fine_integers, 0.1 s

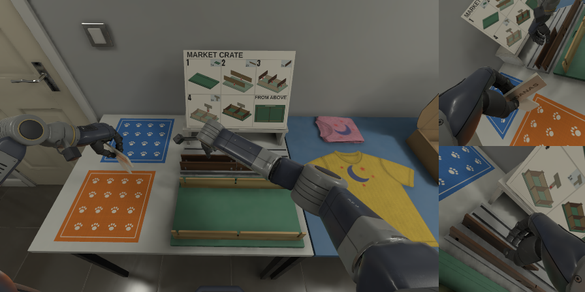R 615 45 88, -5 -1 -100, 99 9 -5, 13, tips 15 33 124, 21 60 125, 4 61 125, -12 62 122, -28 63 109. L 513 327 218, 7 -5 -100, -81 58 -9, 1, tips 15 -38 124, 24 -55 126, 6 -55 126, -10 -42 56, -22 -42 51. Base. Head 0 50. Camera 111 2 728, 64 0 -77, 0 -100 0
61516,4519,8767,-21021,-22925,715,1261,1512,3304,12436,2095,6028,12496,406,6102,12530,-1247,6161,12185,-2750,6345,10923,51253,32717,21811,-14219,27573,-1219,122,1482,-3832,12386,2370,-5455,12560,602,-5453,12559,-1041,-4231,5588,-2213,-4206,5102,0,0,0,10,8692

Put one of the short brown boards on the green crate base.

61530,4521,7484,-21021,-22927,714,1287,1490,3294,12446,2098,6044,12501,407,6130,12526,-1248,6155,12187,-2744,6386,10924,51261,32709,21821,-14222,27572,-1225,0,1606,-5049,11951,2211,-4729,12289,558,-4763,12241,-1062,-4251,5578,-2171,-4207,5084,6,-7,0,6,8688
